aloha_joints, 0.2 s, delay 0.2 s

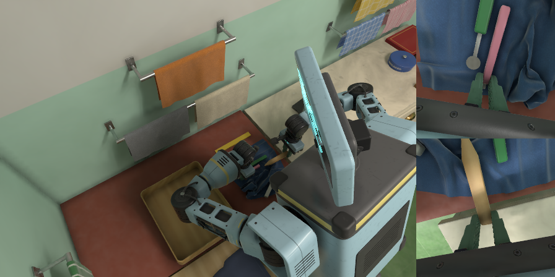R joints 84 48 -86 130 65 -89 0, 337 -180 40, -1 0 -100, 99 -15 -1, 21. L joints 88 24 -91 109 -114 87 -9, 386 56 17, -1 0 -100, -100 9 1, 11. Torso joints 444. Base. Camera -16 511 1220, 45 -32 -83, -61 -79 -3
[1.542, 0.417, -1.588, 1.911, -1.984, 1.527, -0.151, 0.10, 1.469, 0.843, -1.505, 2.276, 1.137, -1.549, 0.003, 0.19, 0.444, 0.000, 0.000, 0.000]

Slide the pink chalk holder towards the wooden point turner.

[1.552, 0.376, -1.577, 1.904, -1.970, 1.550, -0.123, 0.07, 1.501, 0.846, -1.477, 2.282, 1.186, -1.573, -0.012, 0.10, 0.444, 0.000, 0.000, -0.001]
